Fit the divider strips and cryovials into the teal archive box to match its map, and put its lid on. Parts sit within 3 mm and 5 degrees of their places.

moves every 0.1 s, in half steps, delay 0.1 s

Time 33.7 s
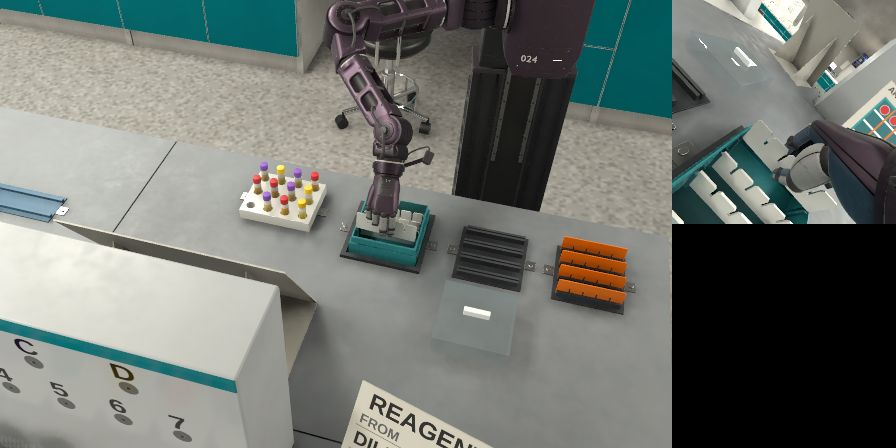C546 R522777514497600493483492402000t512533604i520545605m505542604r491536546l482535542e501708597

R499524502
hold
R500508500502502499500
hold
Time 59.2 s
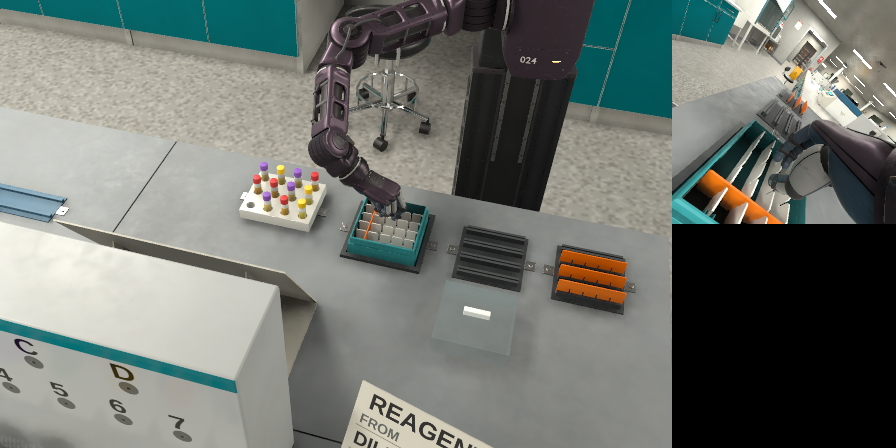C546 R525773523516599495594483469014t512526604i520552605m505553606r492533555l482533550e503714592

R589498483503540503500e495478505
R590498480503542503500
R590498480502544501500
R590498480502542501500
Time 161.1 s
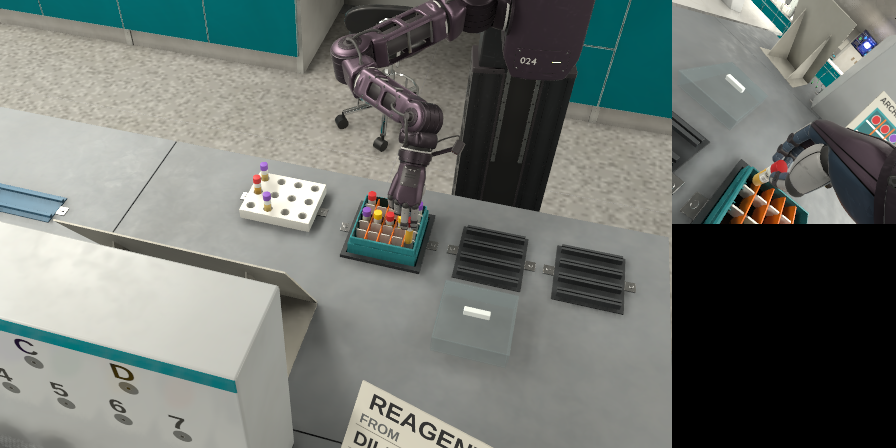C546 R533762507500600500472500404010t512528604i521550605m505552605r491535547l482535543e506722589

hold
hold
R501498502
R501498504
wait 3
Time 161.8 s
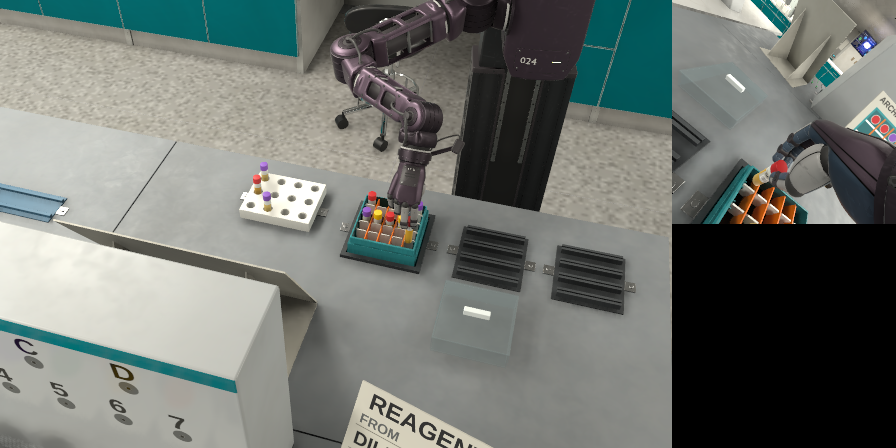C546 R533762508500600500472500404010t512528604i521550605m505552605r491535547l482535543e505722589

R501508502496500501500
R501516504494500500500
R502528506
R503536503
R502544501i498493497r500501500
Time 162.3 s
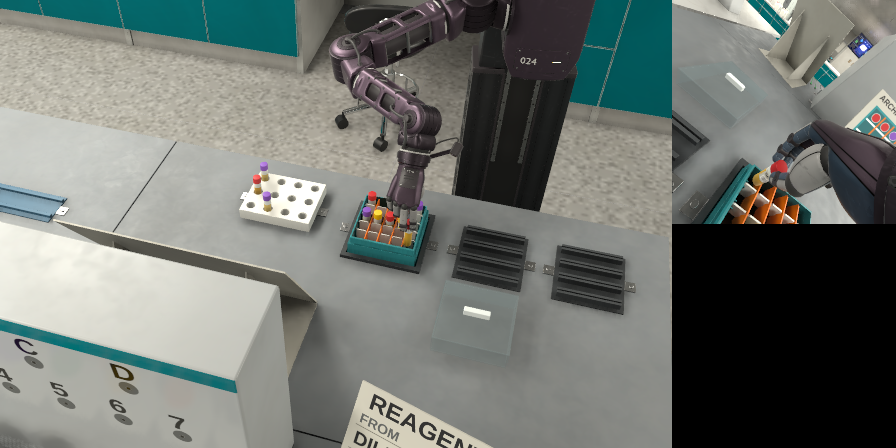C546 R532765508500600498472498404010t512528604i521550605m505552605r491535547l482535543e505723590

R502544499
R502536501
R502526501498500501500
R502514501
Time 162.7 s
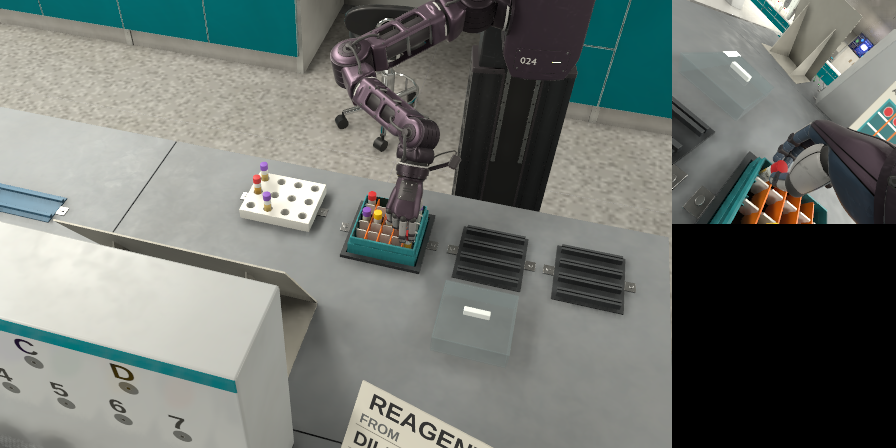C546 R533773508500600498472498404010t512528604i520550605m505552605r491536547l482535543e505727591

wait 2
Rt501510497i499495498m500495498
Rt500503499i500498499m500498499
Rt500499500i500501500m500501500
Rt500497500i500503500m500503500
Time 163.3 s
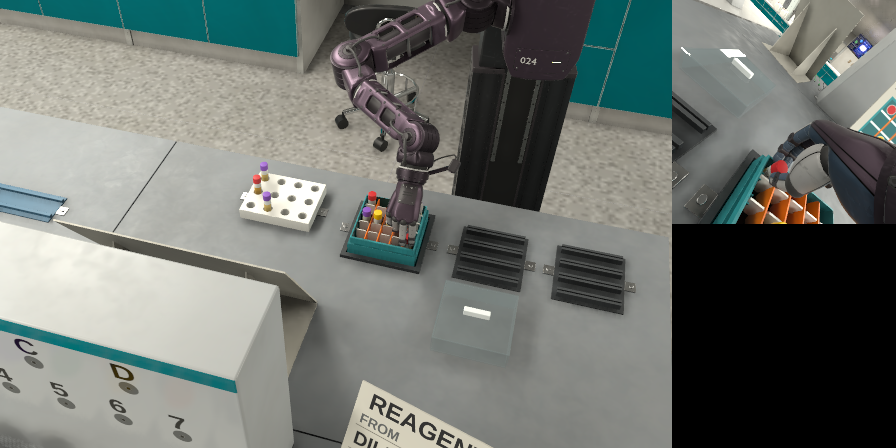C546 R533775508500600497472497404012t512527605i520551605m505552605r491536547l482535543e506728591

Rt500495500i500505500m500505500
Rt500492500i500508500m500508500r500498502l500500502
Rt501494500i500506500m500505500r500499503l500499503
Rm500502500r500498506l501498505
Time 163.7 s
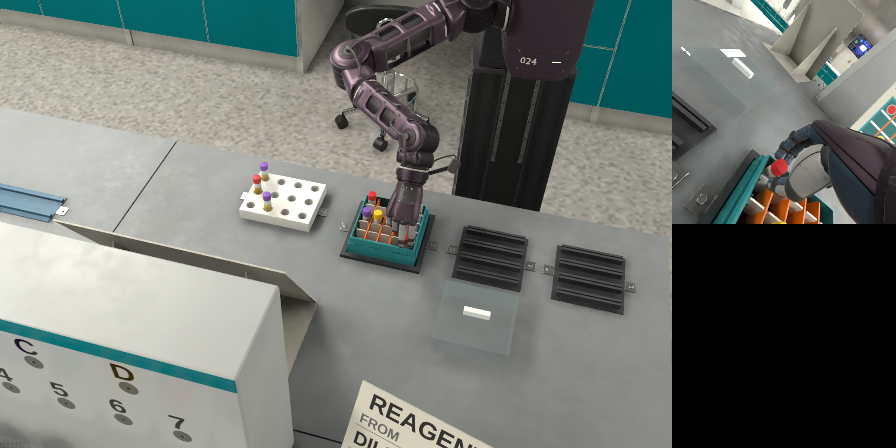C546 R533775508500600497472497404025t512521605i520557605m505559605r491535548l482535544e506728591

hold
Rr500500503l500500502
Rr500500502l500500501
R502488501r500500502l500500501
R497476503
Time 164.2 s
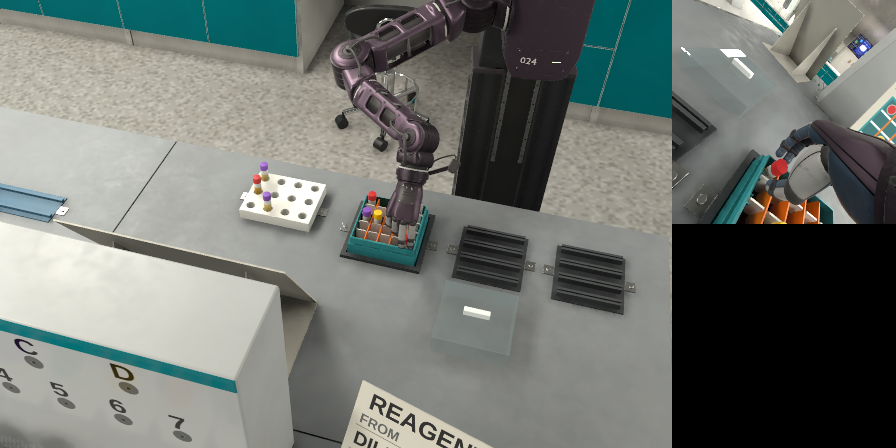C546 R533775508500600497472497404028t513519605i520559605m505559605r491534554l482533548e506728591

R479462514500502500500t500501500l500500501
R454460528500504500500
R429470541502510499500
R410486551502514499500
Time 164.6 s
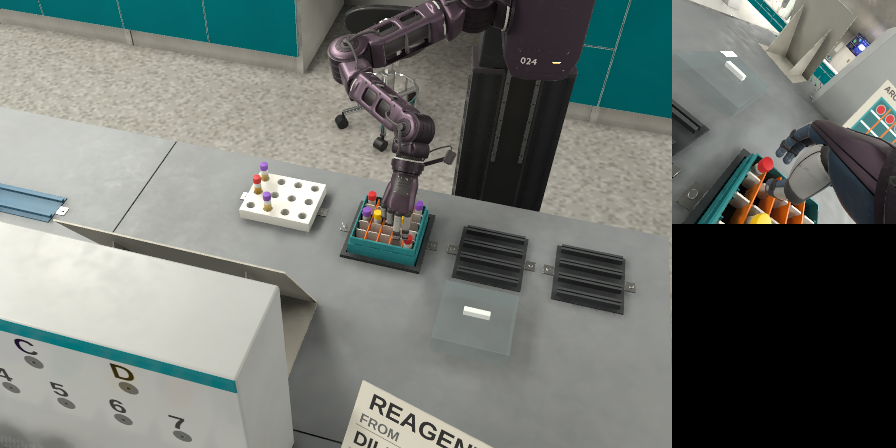C546 R529769510500600497470497405027t513519605i520559605m505559605r491534555l482533549e503725594

R401498555502518501500
R398498558501518502500
R398498558500518500500
R400498558502518499500
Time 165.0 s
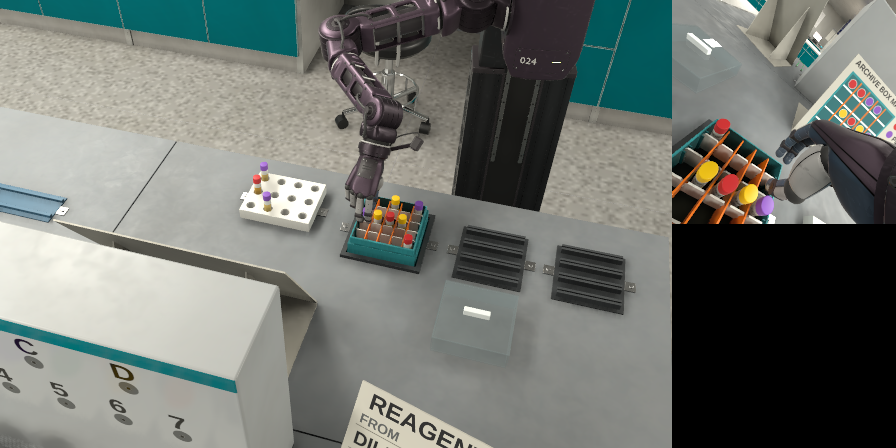C546 R510768521500600498460498408027t513520605i520559605m505559605r491534555l482533549e498720608

R400500556502518499500
R399500556502518501500
R400500556502516499500
R400498556502516499500
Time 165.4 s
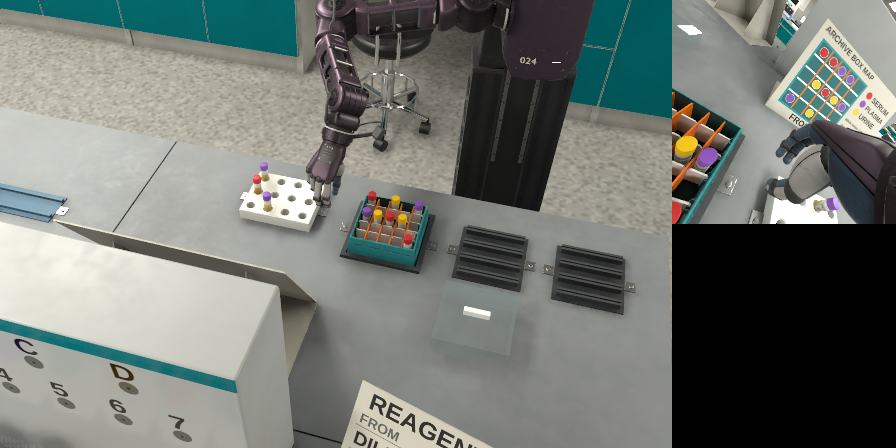C546 R490768532500600499450499414027t513520605i520559605m505559605r491534555l482533549e496715620

R400498556500518500500
R399498556501518502500
R400498556501518502500
R403502555502516501500
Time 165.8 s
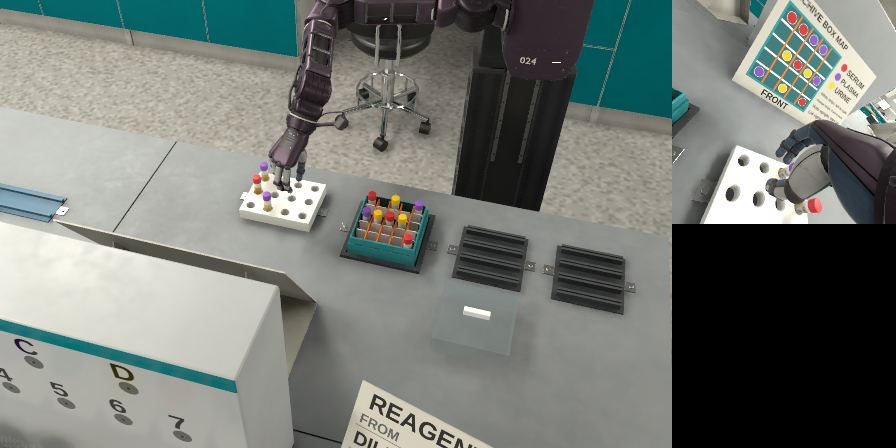C546 R470767543500600499440500420027t513520605i520559605m505559605r491534555l482533549e496711627

R418514547502512499500
R440526536
R468534520501502502500
R490532507
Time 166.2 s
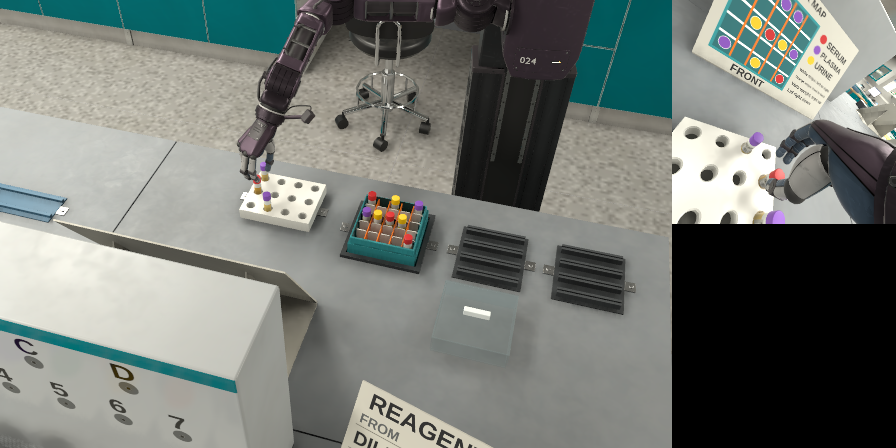C546 R454770552501600500434501425027t513520605i520559605m505559605r491534555l482533549e496710629

R500522500
hold
hold
hold
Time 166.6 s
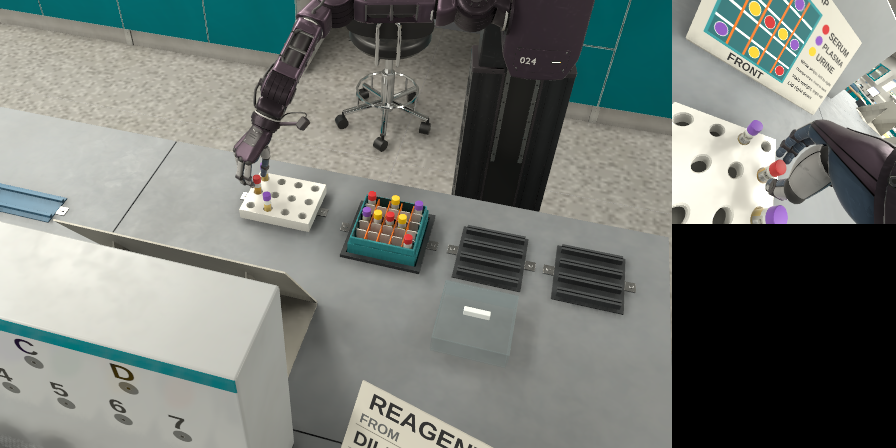C546 R452775553500600500434500425027t513520605i520559605m505559605r491534555l482533549e496711628

hold
hold
R504498499
hold
R504498499
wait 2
Rt500505500i500496500m500495500
hold
Rt500505500m500495500
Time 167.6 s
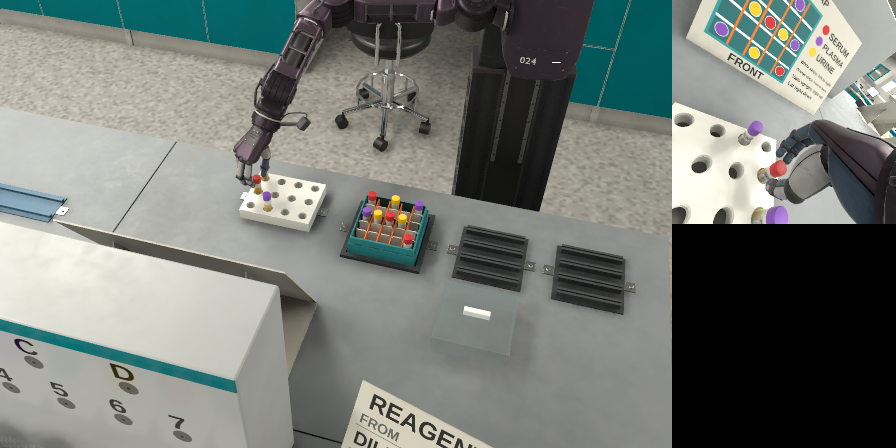C546 R452774553500600500434500425025t513521605i520559605m505558605r491534555l482533549e496711628

Rt500504500i500496500m500495500
Rt500504500m500495500
Rt500504500i500496500m500495500
Rt499500500i500496501m500500499
